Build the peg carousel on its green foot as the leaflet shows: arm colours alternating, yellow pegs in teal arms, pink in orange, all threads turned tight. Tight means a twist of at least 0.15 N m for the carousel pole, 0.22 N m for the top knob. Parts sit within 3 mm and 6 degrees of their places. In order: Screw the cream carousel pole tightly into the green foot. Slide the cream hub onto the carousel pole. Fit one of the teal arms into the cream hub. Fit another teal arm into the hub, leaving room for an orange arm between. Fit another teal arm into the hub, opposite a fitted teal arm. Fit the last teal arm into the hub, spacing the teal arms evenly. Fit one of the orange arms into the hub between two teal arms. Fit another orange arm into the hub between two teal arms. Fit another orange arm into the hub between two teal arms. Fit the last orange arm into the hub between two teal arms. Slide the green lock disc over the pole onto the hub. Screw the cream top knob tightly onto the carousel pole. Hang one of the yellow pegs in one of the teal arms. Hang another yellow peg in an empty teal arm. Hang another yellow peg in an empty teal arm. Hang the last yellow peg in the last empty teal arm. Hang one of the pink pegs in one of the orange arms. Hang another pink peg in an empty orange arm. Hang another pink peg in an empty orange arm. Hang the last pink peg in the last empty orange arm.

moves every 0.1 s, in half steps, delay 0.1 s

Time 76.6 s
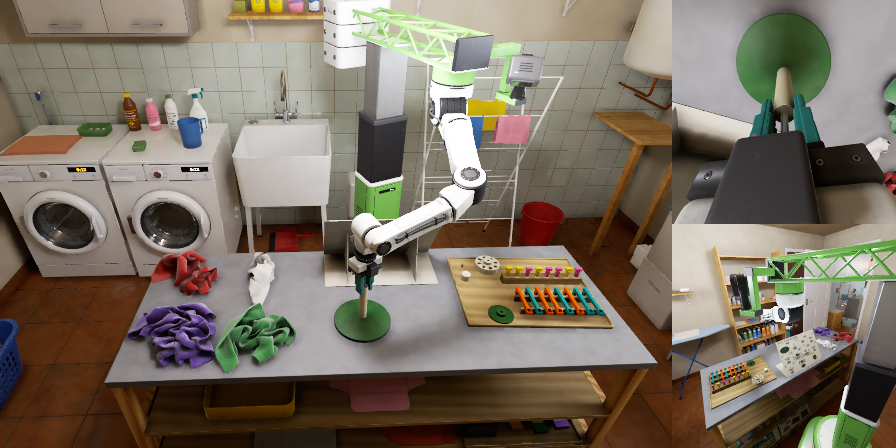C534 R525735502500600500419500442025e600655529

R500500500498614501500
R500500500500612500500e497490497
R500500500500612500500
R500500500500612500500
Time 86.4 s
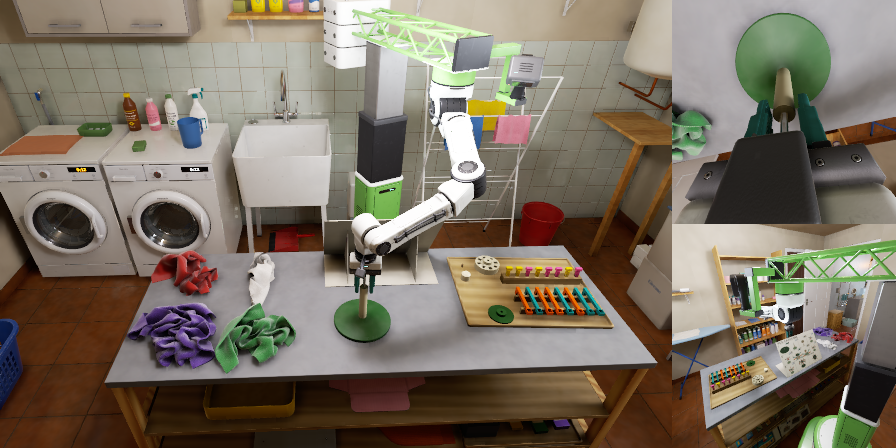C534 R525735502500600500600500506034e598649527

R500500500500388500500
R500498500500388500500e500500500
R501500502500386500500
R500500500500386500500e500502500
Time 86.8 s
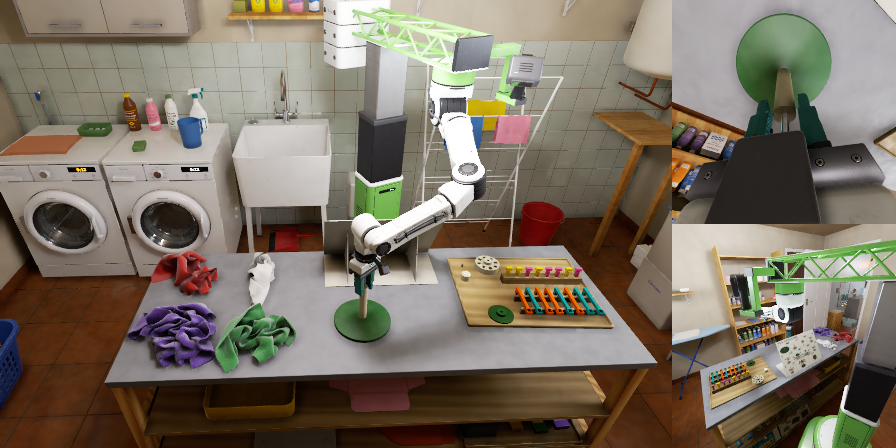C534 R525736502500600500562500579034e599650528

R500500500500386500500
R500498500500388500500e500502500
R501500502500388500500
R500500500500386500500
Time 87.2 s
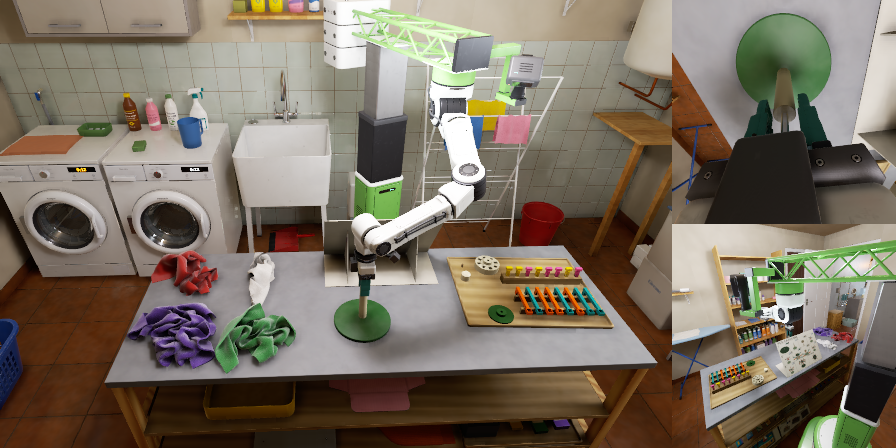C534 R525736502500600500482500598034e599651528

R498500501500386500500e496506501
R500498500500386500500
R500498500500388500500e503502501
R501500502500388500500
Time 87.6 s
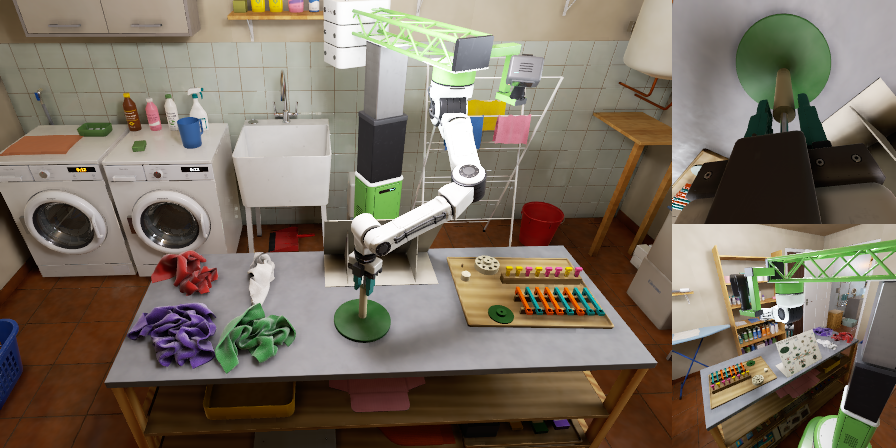C534 R525736502500600500414500551034e599652528

R498498501500386500500e501506502
R500500500500386500500
R500500500500386500500e503508503
R501500502500386500500
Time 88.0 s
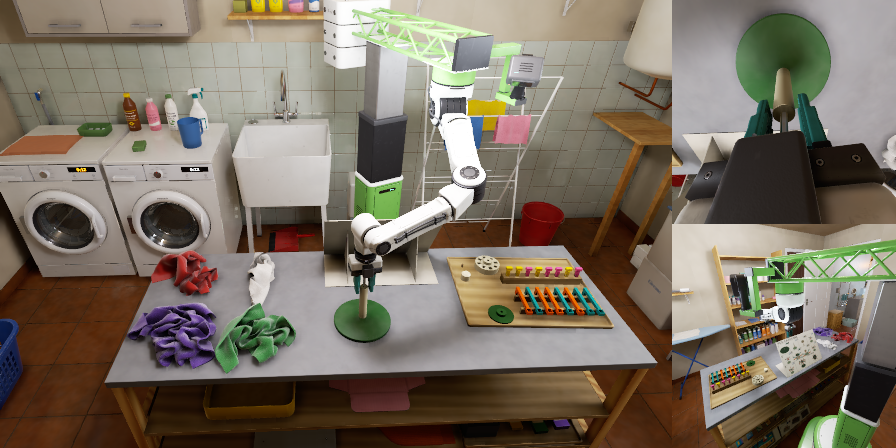C534 R525736502500600500405500470034e599654529

R500498500500388500500e501508502
R500500500500388500500
R500500500500392500486e501506502
R501500502500426500500
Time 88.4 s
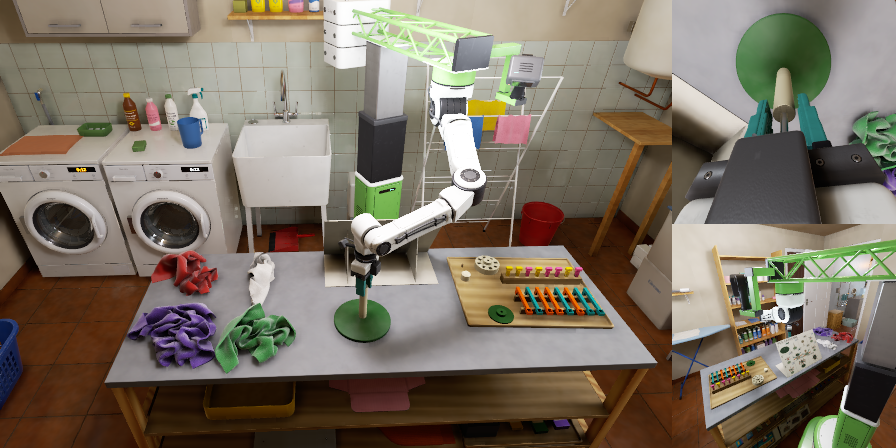C534 R525736502500600500459500409034e600656529

R500498500498462501500
R500498500500486500500
hold
R500498500500500500500
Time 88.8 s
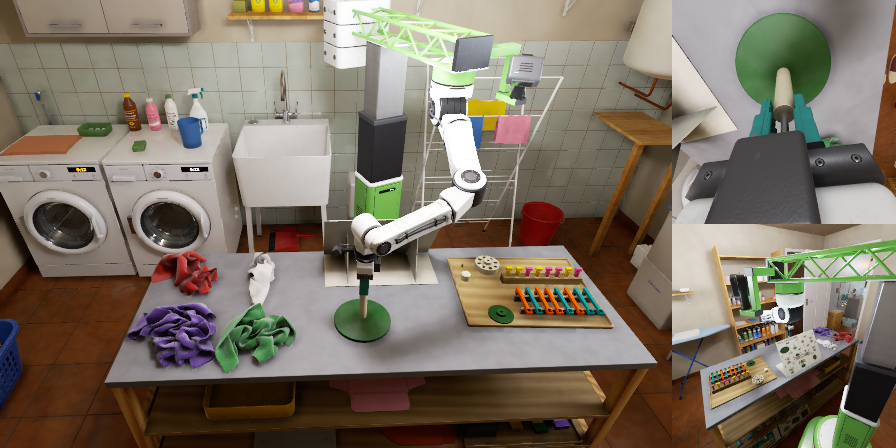C534 R525736502500600500495500400025e600657529

hold
R500498500500500500493
R500498500500500500504
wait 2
R500498500500546500500
R500500500500590500500e499490496
R500500500500608500500
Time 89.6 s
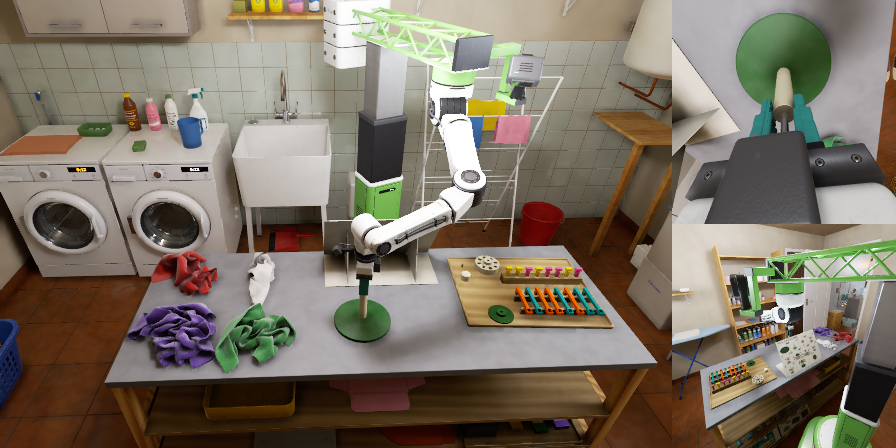C534 R525736502500600500482500402025e600657529

R500500500500610500500e497490497
R500500500500610500500
R500500500500608500500e497490497
R500500500500608500500
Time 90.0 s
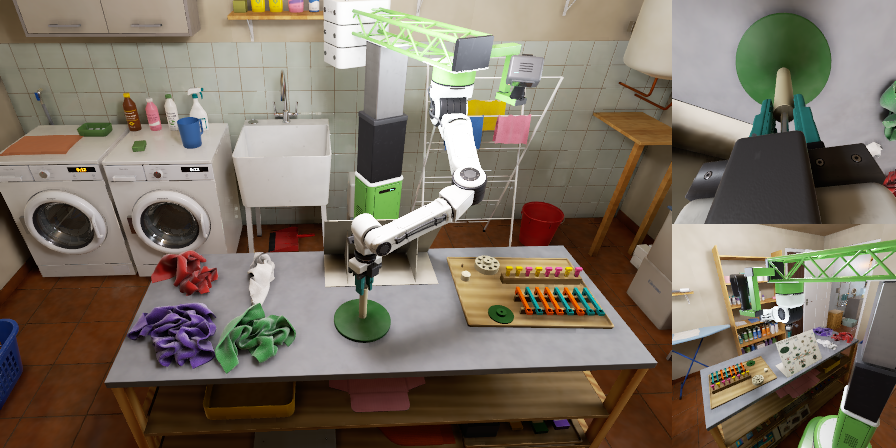C534 R525736502500600500416500445025e600655529

R500500500500610500500e497490497
R500500500500610500500
R500500500500610500500
R500500500500610500500e497492499
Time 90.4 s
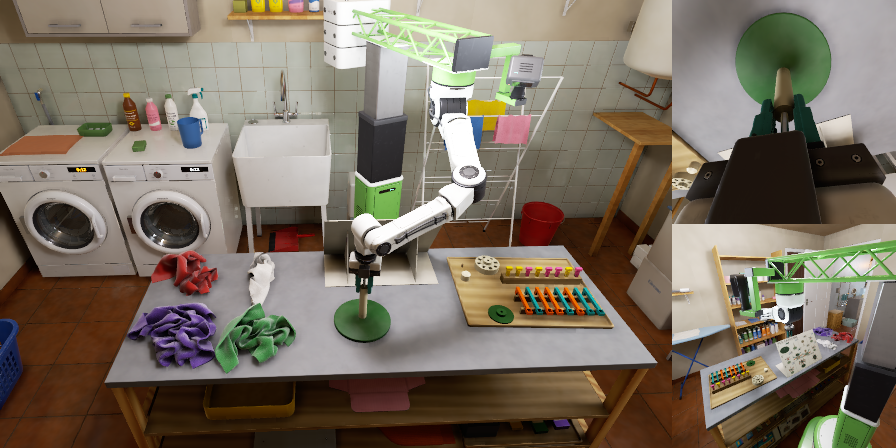C534 R525736502500600500403500523025e599653528

R500500500500608500500
R500500500500608500500
R500500500500610500500e499492498
R500500500500610500500
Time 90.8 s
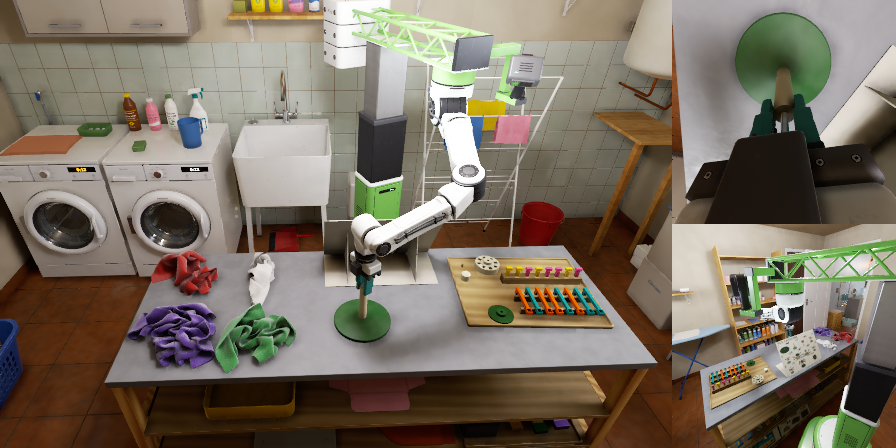C534 R525736502500600500450500586025e599652528

R498500501500608500500e497492499
R498500501500608500500
R498500501500606500500e497494499
R500500500500590500500
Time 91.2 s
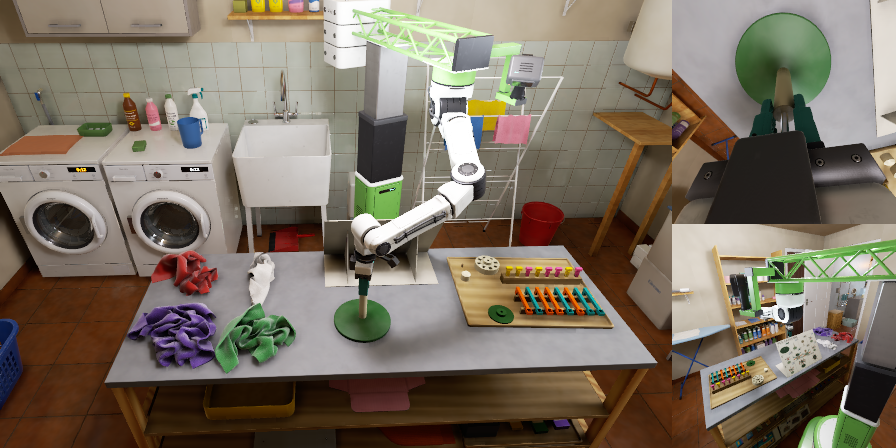C534 R525736502500600500518500598025e598651528

R500500500500574500500
R500500500500566500500
R500500500500562500500e497494499
R500498500500562500500
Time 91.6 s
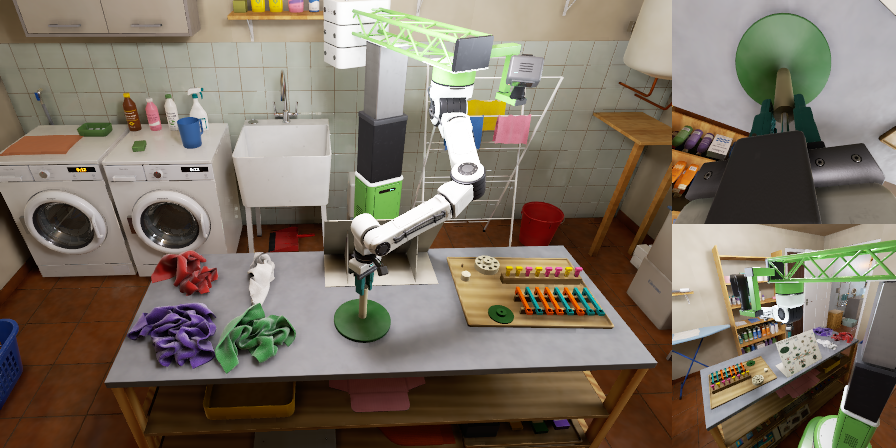C534 R525736502500600500577500564026e598650528

R500498500500564500500
R500498500500564500500
R500500500500564500500e497494499
R500500500502564499500
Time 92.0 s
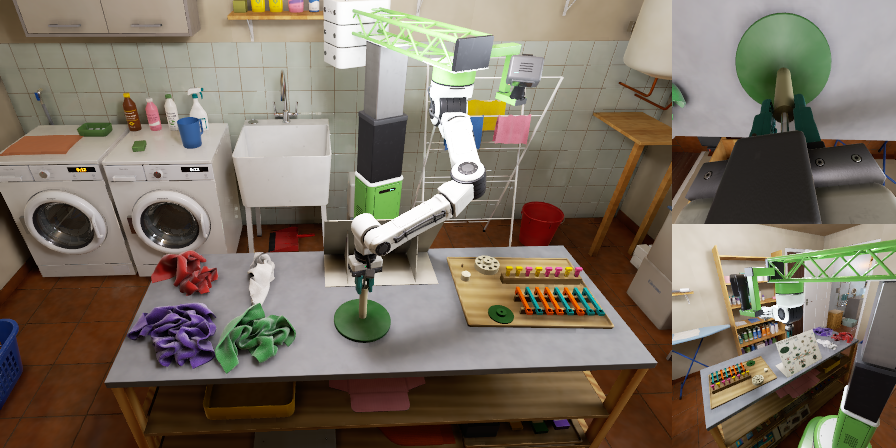C534 R525736502500600500596500529025e598650527

R500500500502564499500
R501500502500564500500
R501500502500560500500e499496498
R500500500500538500500
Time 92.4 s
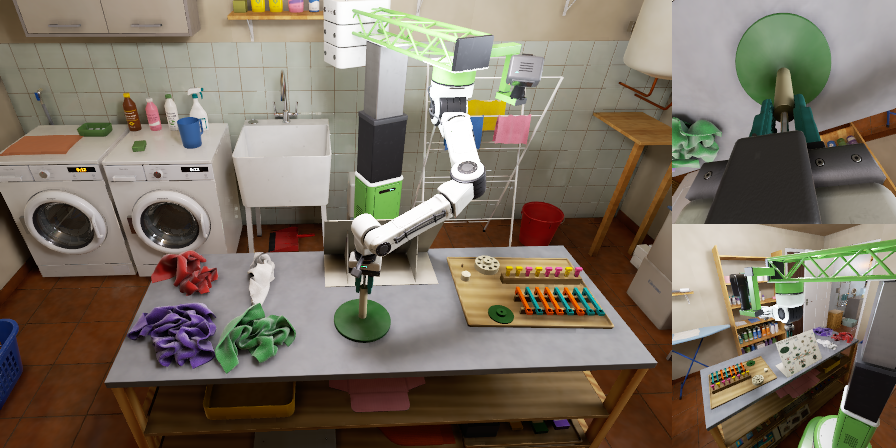C534 R525736502500600500597500477026e598649527

hold
hold
R500500500500502500519
hold
hold
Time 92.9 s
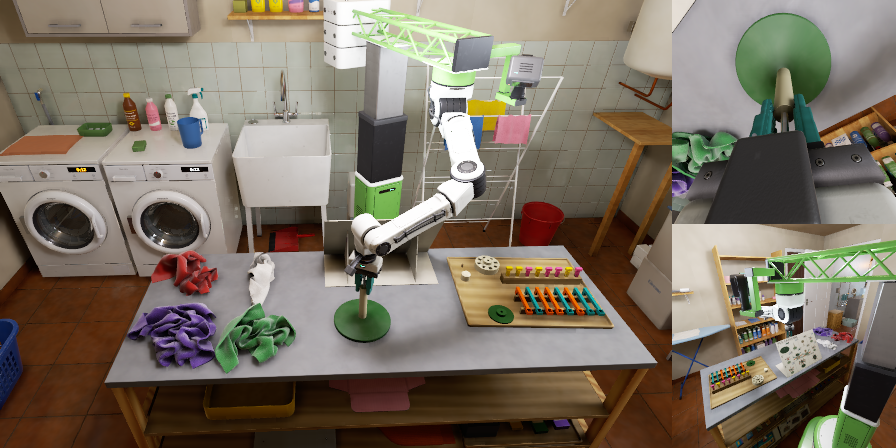C534 R525736502500600500592500461025e598649527

hold
hold
hold
R499494503
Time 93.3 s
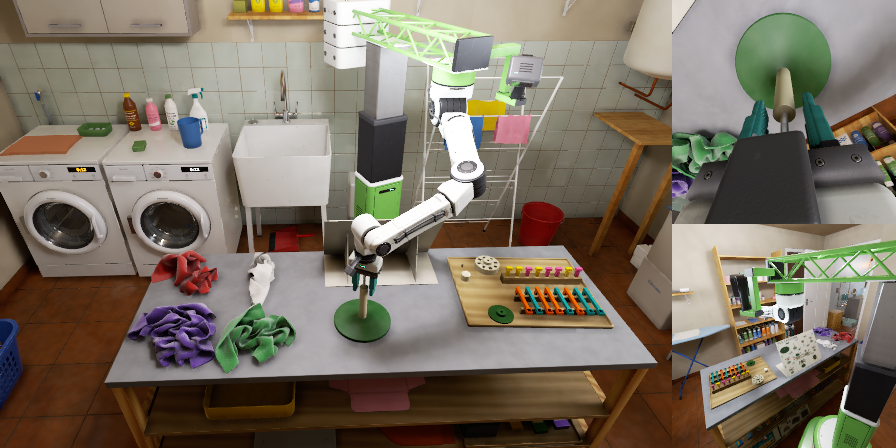C534 R525736502500600500592500461044e598649527

R499478503
R500454500
R501428497
R500410500500500500504e512446492
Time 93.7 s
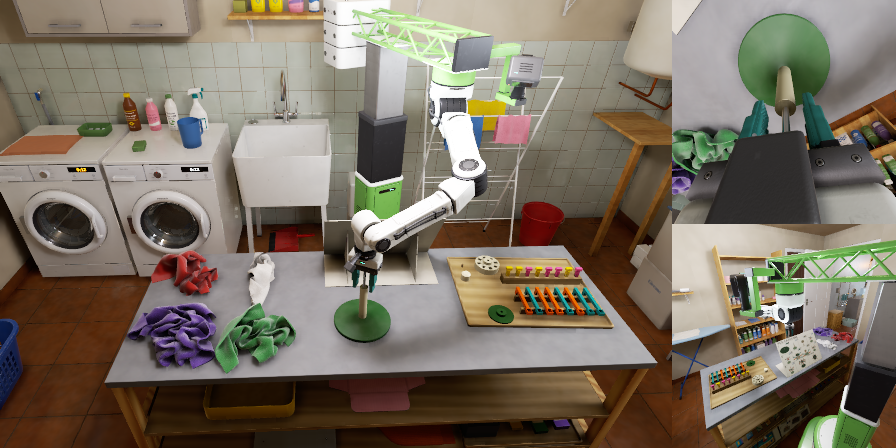C534 R525733502500600500592500461044e599646527

R500416500e508448493
R504434501e511462496
R523460499502496499500e527476500
R545482496500490500500e542484501
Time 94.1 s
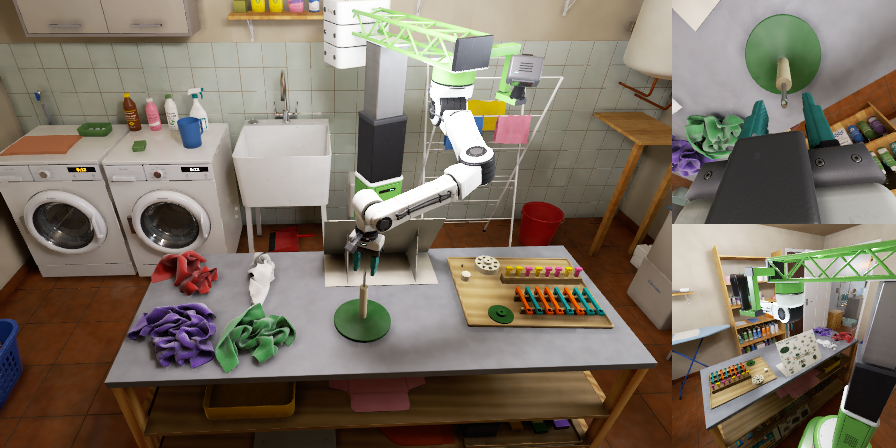C534 R525714502500600500592500461047e602636525

R576502494500474500500e567496506
R602514497500452500500e590502513
R620526499500430500500e604506521
R623530504502414499500e608510530
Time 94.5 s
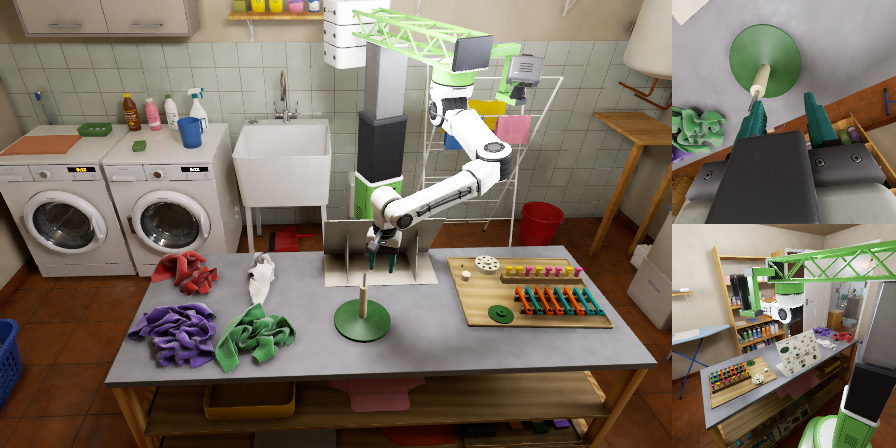C534 R537713501500600500597500474048e616634527

R626532512502406499500e607510537
R626532518500404500500e605508544
R624532525500404500500e603512553
R622532532500404500500e599514560
